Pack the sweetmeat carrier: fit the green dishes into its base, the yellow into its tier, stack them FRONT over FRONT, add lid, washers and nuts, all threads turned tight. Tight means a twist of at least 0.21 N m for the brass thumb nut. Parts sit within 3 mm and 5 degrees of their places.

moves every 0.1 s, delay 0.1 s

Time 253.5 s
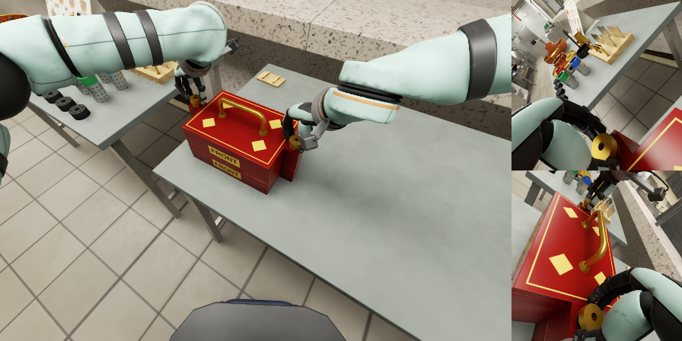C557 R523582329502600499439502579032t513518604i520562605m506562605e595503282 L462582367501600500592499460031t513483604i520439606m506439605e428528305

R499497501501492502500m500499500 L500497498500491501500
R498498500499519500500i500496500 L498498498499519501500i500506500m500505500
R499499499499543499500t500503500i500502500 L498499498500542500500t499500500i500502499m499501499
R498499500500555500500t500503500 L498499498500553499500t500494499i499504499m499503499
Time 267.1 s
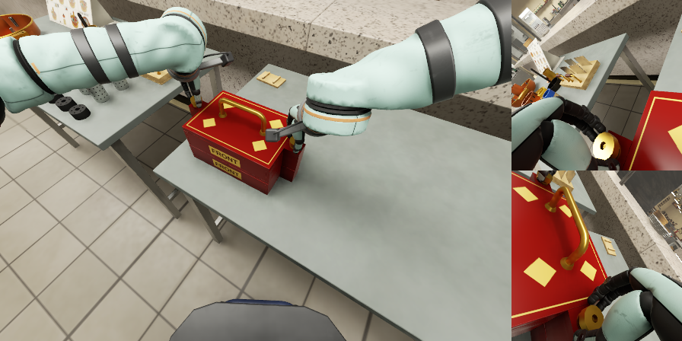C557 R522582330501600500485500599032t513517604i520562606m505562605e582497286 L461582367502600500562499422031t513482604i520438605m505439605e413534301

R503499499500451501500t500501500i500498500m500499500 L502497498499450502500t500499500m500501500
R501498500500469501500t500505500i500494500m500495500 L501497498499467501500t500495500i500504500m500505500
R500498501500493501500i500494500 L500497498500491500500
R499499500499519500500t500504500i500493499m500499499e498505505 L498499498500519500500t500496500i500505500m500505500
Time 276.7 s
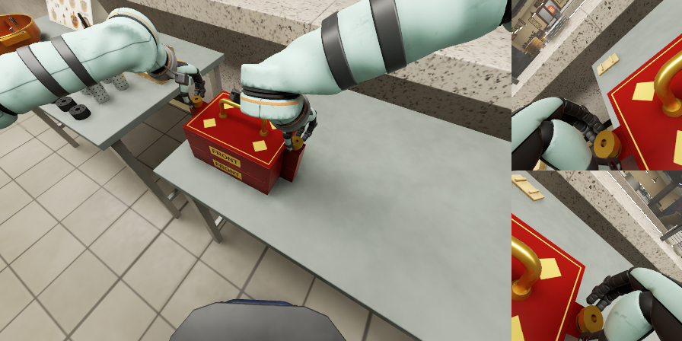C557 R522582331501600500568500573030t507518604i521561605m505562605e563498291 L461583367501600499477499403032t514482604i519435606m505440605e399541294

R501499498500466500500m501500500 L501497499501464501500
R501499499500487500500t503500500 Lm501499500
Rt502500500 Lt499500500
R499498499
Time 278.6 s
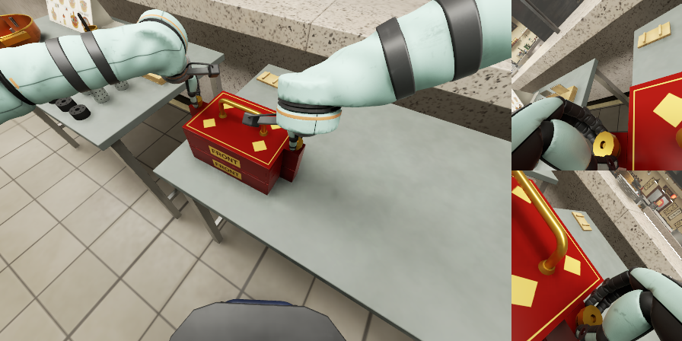C557 R522582330500600500533500594021t513523604i520555605m505557605e574497288 L461583367500600499519499402022t513478604i520443605m505445605e406537298

R501499499500505500500 L501498499500504500500t501482495m500507497
R500499499500506500500 L501498499500506500500t502481494i499510497
R501498499500506500500 L501498499500507500500t502479493i498511497m499508497
R501498499500506501500 L501498499500506499500t501477491i498513496m499509496
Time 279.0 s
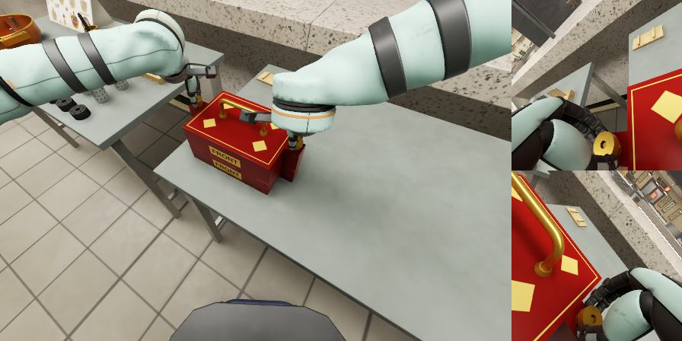C557 R522582330500600500540500592021t512523604i520554605m506557606e573497288 L461583367500600499512499401021t514478604i520443605m506446604e405537298

R501499499500506501500 L501498499501506500500
R501499499500506500500t503518495m499489496 L501498499501507500500t500477492
R501498499500506500500t503520493i498491497m499488495 L501498499500507500500m500508497
R501498498500507500500t504523492i498490497m499487495 L501498499500506500500
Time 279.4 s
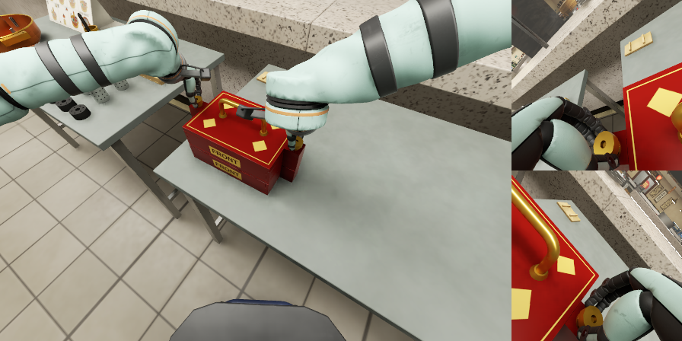C557 R522582331499600500548500588021t511523604i520554605m506558606e571497289 L461583367500600500502500400020t515478604i520443605m505447604e403538297

R502499498500507500500t505524492m499486495 L502498499500506500500
R502498498500506500500 L502498499500507500500
R502498498500506500500t507523492 L502498499500507500500
R502499498500507500500 L502498499500507500500t496476491m500506497
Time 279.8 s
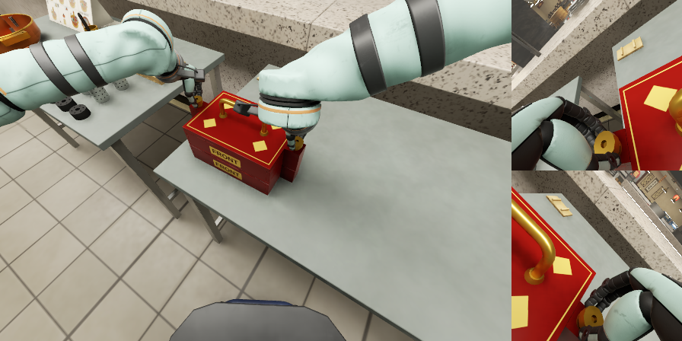C557 R522582330499600500556500583020t509523604i520553605m506558606e569497289 L461583367500600499493500400020t517478604i519443605m504448604e402539296

R502499498500507500500 L502498499500507500500
R502499498500507500500 L502498499500507500500
R503499498499507500500 L502498499500506500500t494476491m501505498
Rt508523492m499485494 L502498499501505500500
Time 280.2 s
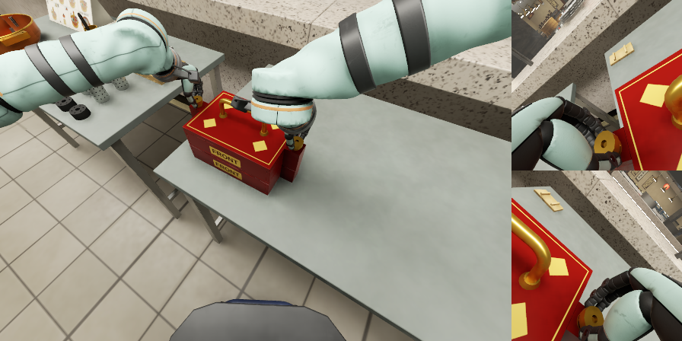C557 R522582331500600500564500577019t509524604i520553605m506558606e567497290 L461583367500600499484499401020t518478604i519443605m504448604e401540295

R502499498500502500500
Lt492476491
Rt510523492
R501499499500500500500 L501498499500500500500
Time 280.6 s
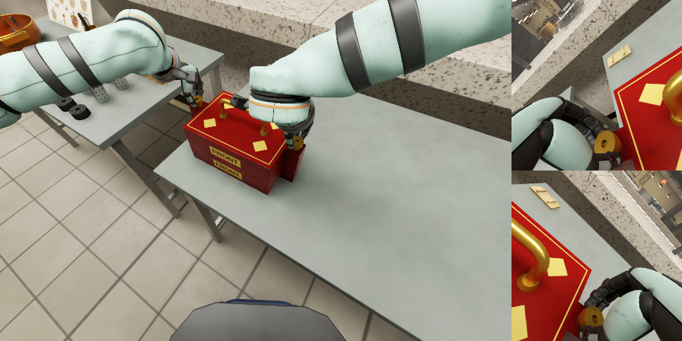C557 R522582331500600500566500576019t509524604i520553605m506558606e566498290 L461583367500600500482500402020t518478604i519443605m505448604e401540295

Lt491476491
hold
hold
R501499499500500500500 L501498499500500500500t490476491
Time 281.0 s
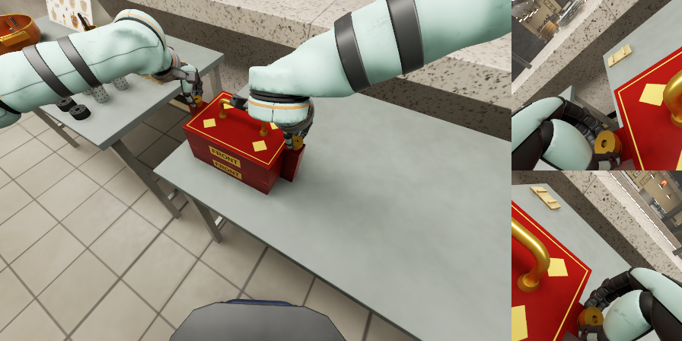C557 R522582331500600500565500576019t511524604i520552605m506558606e566498290 L461583367500600500482500402020t517478604i519443605m505448604e400540295

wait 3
Lt490476491
Rt505513496i499495498m499491497 Lt495487496i500508498m500503499
Rt500501500i500499500m500499500 Lt500499500i500501500m500501500
Rt500499500i500501500m500501500 Lt501501500i500499500m500499500
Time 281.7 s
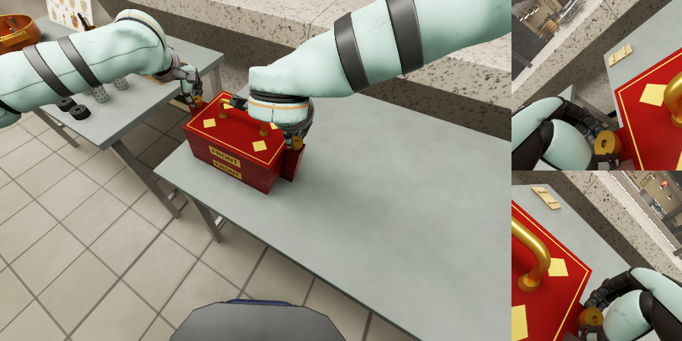C557 R522582331500600500565500576020t511523604i520552605m506558606e565498290 L461583367501600500483500401021t516479604i519443605m505447604e400540295

Rt500499500i500502500m500501500 Lt500501500i500498500m500498500
Rt501499500i500502500m500502500 Lt499501500i500498500m500497500
Rt501498500i500503500m500502500 Lt499502500i500497500m500497500
Rt501494500i500507500m500505499 Lt499503500i500497500m500495500
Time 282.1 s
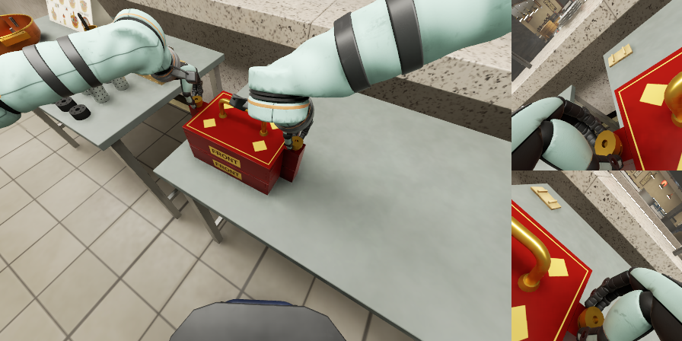C557 R522582331500600500565500576024t511521604i521554605m506560606e565498290 L461583367501600500483500402025t517481605i519440605m505446604e400540295

Rt501496500m500502499 Li500499500
Rm499500499 Lt499502500m500497500
Lt498500500m500498501
Rt501500500 Lt497500500m500498501
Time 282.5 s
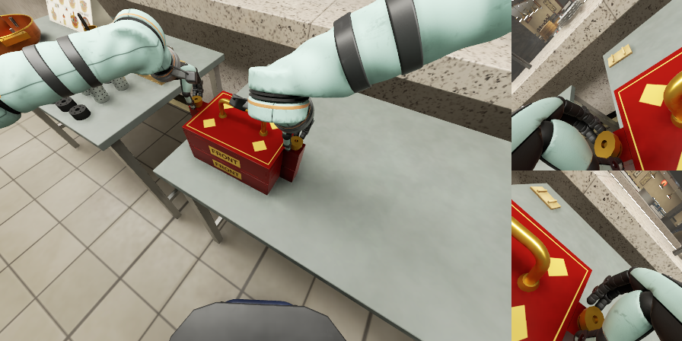C557 R522582331500600500565500576032t512517604i521561605m505563605e565498290 L461583367501600500482500402032t515484605i519439606m505440605e400540295

Ri499500500m500499500
Lt498499500i501500500
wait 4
R502498499500501500500 L502498499500501500500
hold
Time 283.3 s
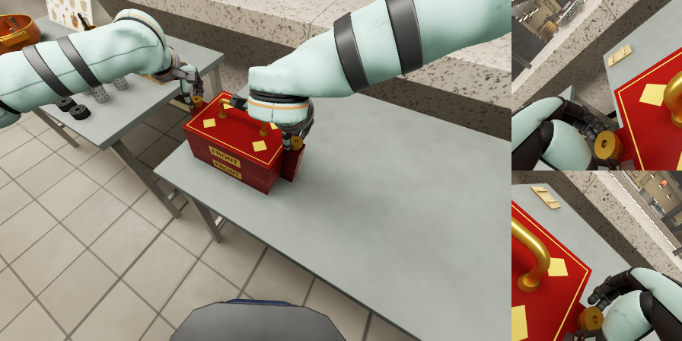C557 R522582331500600500565500576032t513517604i520561605m505562605e565498290 L461583367501600500482500402031t513483605i520439606m505439605e400540295

hold
hold
R503499497 L503498498500501501500
R504499496t500503500i500499500m500498500 L504497498t500497500i500504500m501503500
R503499497t500505500i500496500m500496500 L504497498t500494500i500506500m501505500
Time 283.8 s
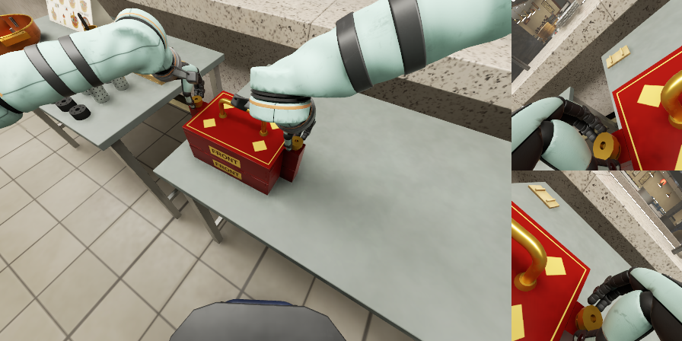C557 R523582330500600500566500575032t513517604i520561605m505562605e566497290 L462582367500600499481499402031t513483605i520439606m505439605e401540295

Rt500505500m500496500 Li500506500m500505500
Rt500504500i500496500m500496500 Lt500499500i500506500m500505500
Rt500500499i500501500m500501500 Li500506500m500501500
Rt501509498i500497500m500497499 Lt501493499i499503499m500503499
Rt502518495i499492498m500492497 Lt501482495i498506497m499507497
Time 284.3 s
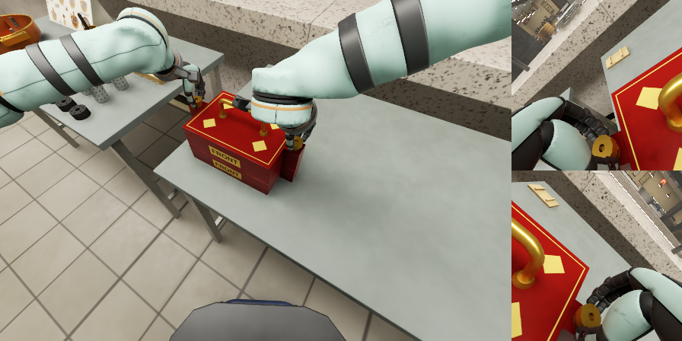C557 R523582330500600500566500575025t513521604i520559605m505559605e566497290 L462582367500600499481499402023t513481605i521446606m506443606e401540295

Rt502524492i499489497m500489496 Lt502474491i498510496m499511495
L500498499501501500500t502474491i498511496m499512495
R501498499500503501500t502523492i499489497m499489496 L500498499501503500500i498512496
R501498499500505500500 L500498499500505500500
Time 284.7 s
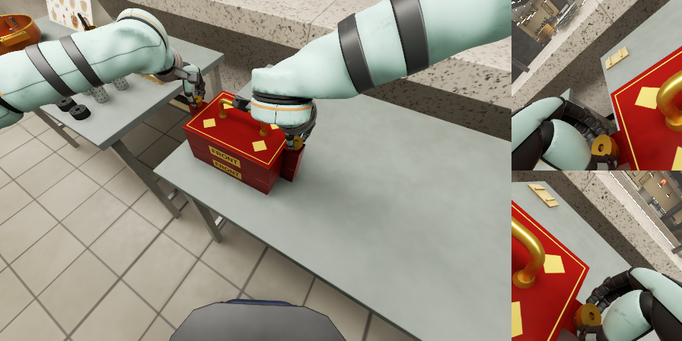C557 R523582330500600500566500575022t513523604i520557605m506557605e566497290 L463582367500600500479500402020t513478604i520446605m505444605e401540295

R501498499500506500500i498489497 L500498500500506500500
R501498499500506500500 L500498500500506500500
R501499499500507500500 L500498499500506500500
R501499499500507500500 L500498499500506500500
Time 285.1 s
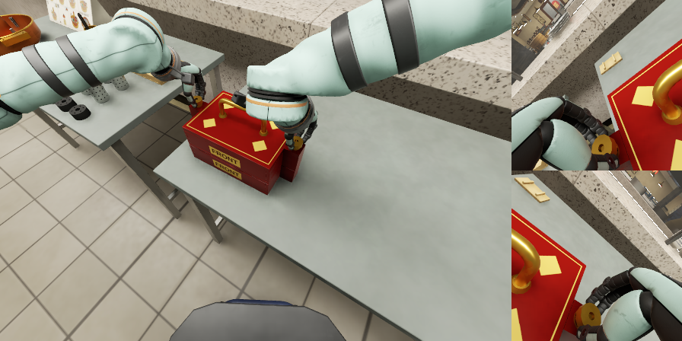C557 R523582330500600500573501568021t512523604i520557605m505556605e565498290 L463582367500600500471500404020t514478605i520446605m504445605e400541295

R502498499500506500500 L500498500500507500500
R502498499500506500500t504516495i498492498m500493498 L501498499501507500500t498476491
R501499500500507500500t505518494 L501498499501506500500
R501498499500507500500t505521493i498490497m500492497 L501498499500506500500
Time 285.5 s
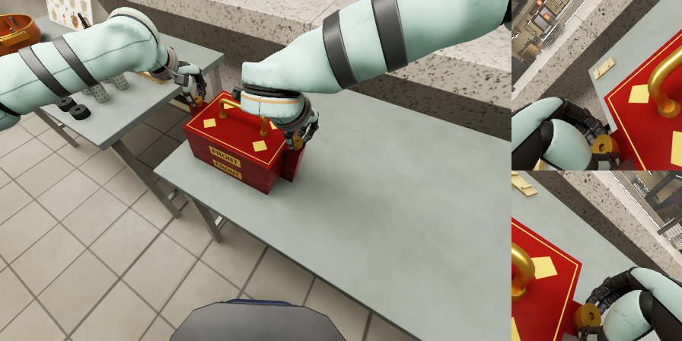C557 R523582330500600500579501561021t510523604i520557605m505556605e563498291 L463582367500600500461500408020t516478605i519445605m504445605e399542294

R502498499500506500500t506523492i499489497m500490496 L501498499500507500500t496475491m501510496
R502499500500506500500 L501498500500507500500
R502498499501507500500t507523492 L501498499500507500500t494476491
R501498499501507500500m500491497 L502498499500507500500
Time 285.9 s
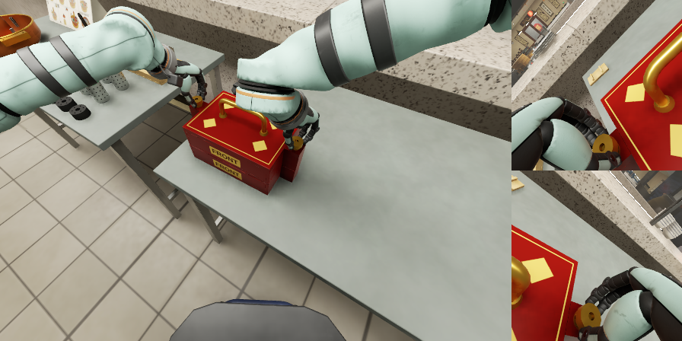C557 R523582330500600500585500553020t510523604i521556605m505555604e561499291 L462582367500600500453500412020t518478605i519445605m505446605e399543294

R501499500500507500500 L502498499500507500500t492476491i499513496
R502498500500506500500t509523492i497490497 L501498499500507500500
R502498500500506500500 L502498499500507500500t490475490m500509496
R502499499500507500500 L502498499501507500500
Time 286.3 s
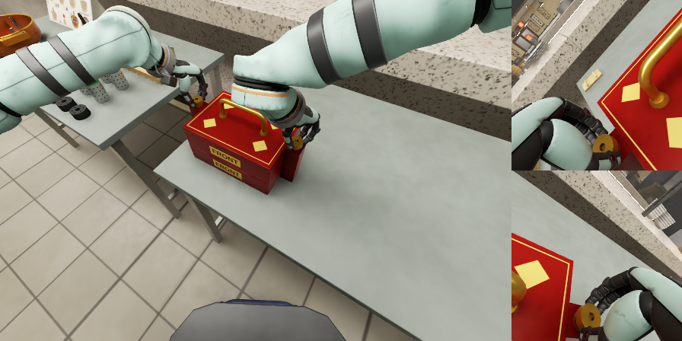C557 R523582330500600500589500545020t508523604i520556605m505556605e560499292 L462582367500600500445500417020t519478605i520445605m505446605e399544294

R502499499500507500500t511524491 L502498499501508500500
R502498500500507501500 L501498499500508501500t489475490i499512496
R502498500500507501500 L501498499500507500500
R502499500500507500500t513524491 L502498500500507500500t488476490
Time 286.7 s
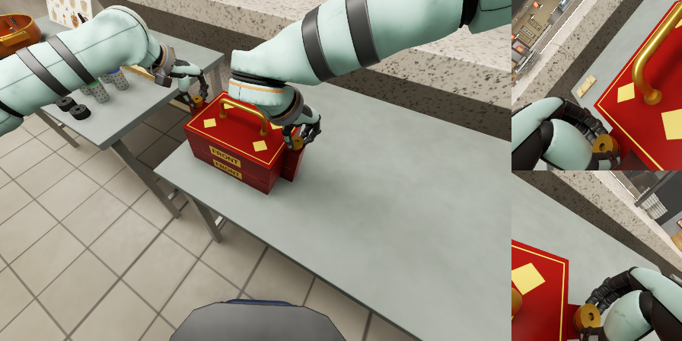C557 R523582330499600500593501536020t508523604i520555605m505555605e559500292 L463582367500600500437500422020t518478604i520445605m504446605e399545294

hold
hold
hold
R501499499500500500500t515524491
hold
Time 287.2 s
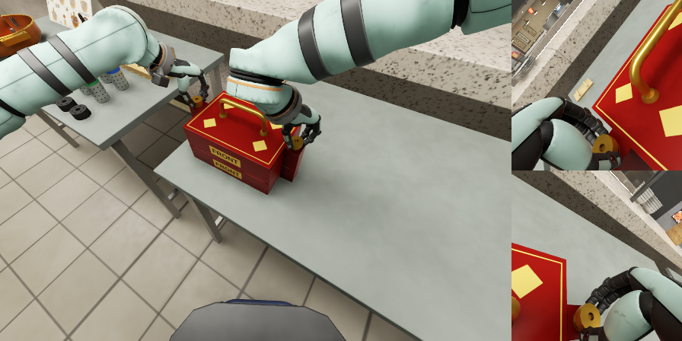C557 R523582330500600500595500532020t508523604i520556605m505555605e558501293 L463582367500600500434500425020t518478604i520445605m504446605e400545295

hold
hold
R501499499500500500500t516524491i498489497m499491496
hold
hold
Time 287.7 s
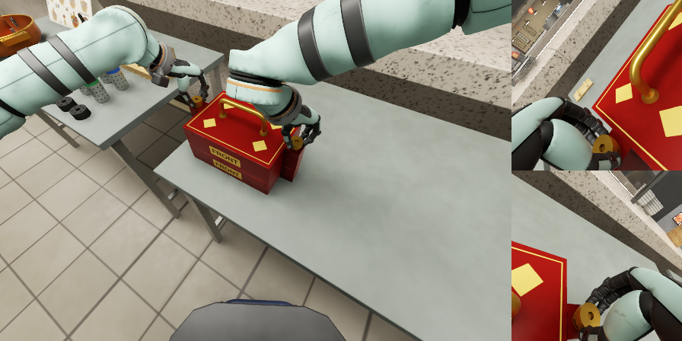C557 R523582330500600500594500533020t509523604i520556605m505555605e558501293 L463582367500600500434500425020t518478604i520446605m504446605e400545295

hold
Rt511517495i498492498m500494498 Lt491482494i499508498m500506498
Rt503505499i499498499m500498499 Lt497495499i500502500m500502500
Rt500499500i500501500m500501500 Lt500501500i500499500m500499500
R501499500t500499500i500501500m500501500 Lt499501500i500499500m500499500
Rt501498500i500502500m500502500 L501498499t499501500i500498500m500498500
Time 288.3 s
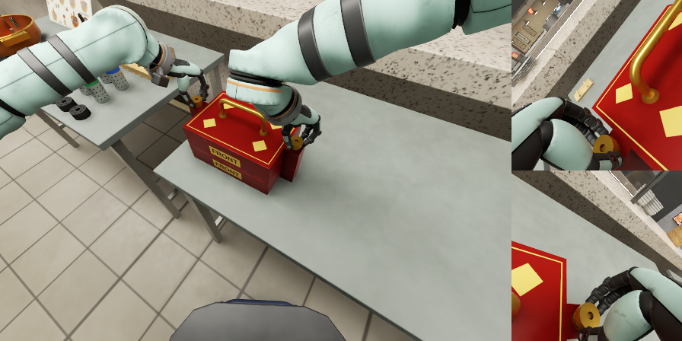C557 R523582330500600500594500533022t508522604i521557605m504556605e558501293 L463582367500600500434500425022t519480605i520445606m504446605e400545295

Rt502498500i500503500m500503500 Lt498502500i500497500m500497500
Rt503495500i500504500m500505500 Lt497504500i500495500m500495500
Rt504495500i500502500m500503500 Lt495503500m501495500
Rt503498500m501502500 Lt493502500i500497500
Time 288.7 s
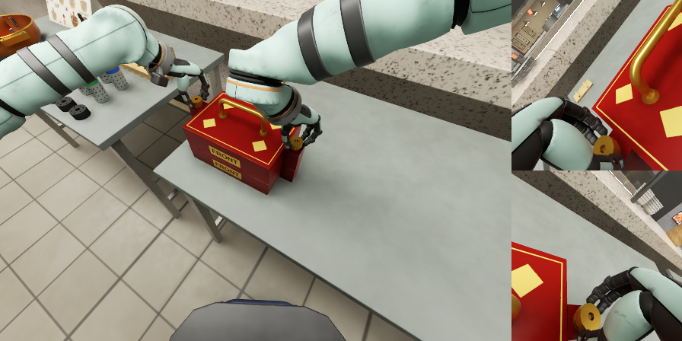C557 R523582330500600500595500532030t510518604i521561605m504560605e557501292 L463582367500600500433500426030t518483605i520441606m504441605e400545294

Ri499500500 Lt496500500
Lt498499500
hold
hold
R501498501500501500500 L500499499
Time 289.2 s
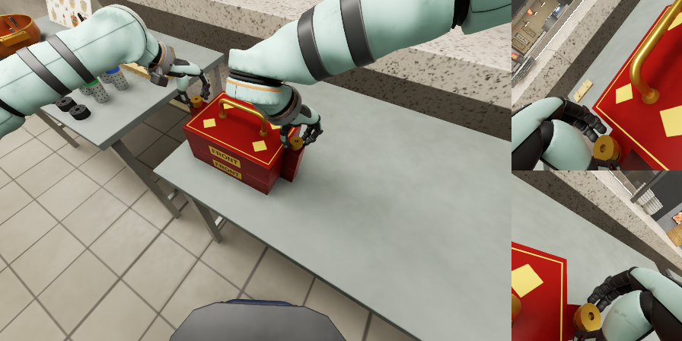C557 R523582330500600500595500532032t512516604i520561605m505561605e557501292 L463582367500600500433500426032t513484605i520439606m505439605e399545294

R500498502501503500500t500502500i500498500m500498500 L499499499t500496500i500504500m500502500
R500498501t500505500i500496500m500496500 Lt500494500i500506500m500505500
Ri500496500 Lt500494500i500506500
Rt500504500i500496500m500496500 L501498498t500499500i500506500m500505500
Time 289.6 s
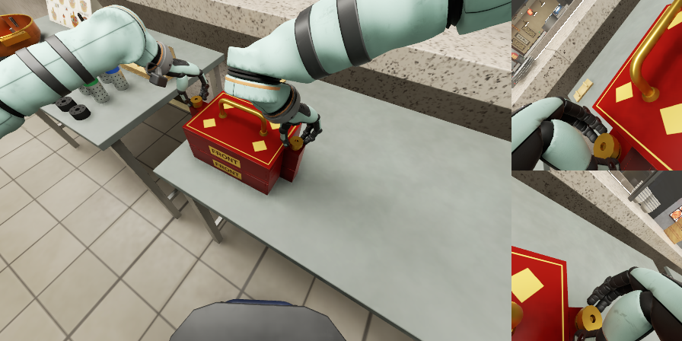C557 R523582331500600500595500530029t512518604i520559605m505560605e557501292 L462582367500600500433500426027t513481605i520442606m505441605e399545294

Rt500499500i500496500m500496500 Li500501499m500505500
Ri500496500m500501500 Lt500498499i499503499m501500500
R501499499i500496500 Lt501488497i499507498m500503498
Rt500501500i500501500m500499500 Lt502479494i498510497m500506497
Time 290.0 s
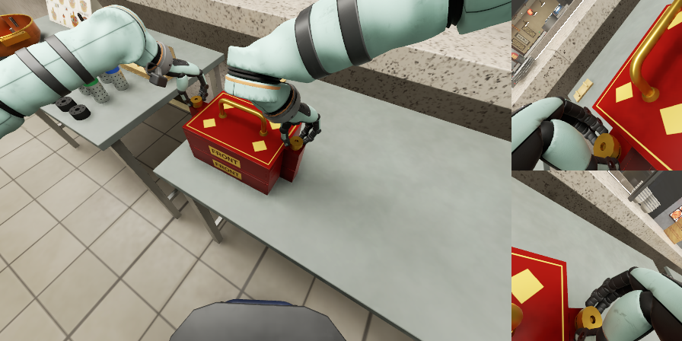C557 R523582331500600500595500530025t512519604i520555605m505558605e557501292 L462582367500600500433500426024t513481605i520444605m505444605e399545294

Rt501508499i500497499m500495499 Li499510497m500507497
Rt501512498i499495499m500494499 Lt502482495
Rt501512497i499494498m500494498 Li499511497
R501499498500503500500t501513497i499494498m499493498 L501497499500502500500
R501499498500505500500t501515496i499493498m499492497 L501497499500505500500t502480494i498512497m499508497
R501498499500506501500 L502498498500507500500t502477493
